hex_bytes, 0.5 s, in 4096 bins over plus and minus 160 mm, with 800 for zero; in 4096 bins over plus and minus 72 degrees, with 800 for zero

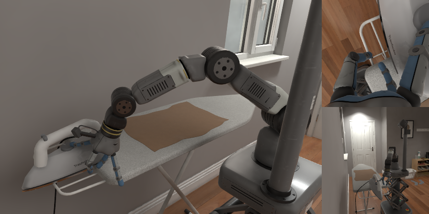R -178 450 645, -38 92 1, 41 16 90, 24, tips 0 -19 123, 101 0 104, 0 19 123, -95 0 110. Camera 1361, 1 36 93, 100 -4 0

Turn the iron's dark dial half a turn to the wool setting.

81278982C800800800CDD800800800800800800800800800800800800
